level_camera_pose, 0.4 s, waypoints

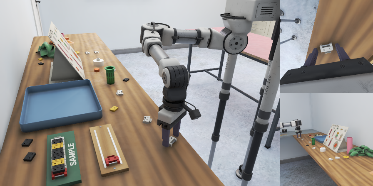R 106 482 629, 0 100 0, -60 0 -80, 59. Base. Camera 501, 0 44 90, 100 0 0
R527621407500600500440500420059 B500500500

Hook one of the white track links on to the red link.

R527621407500600500440500420019
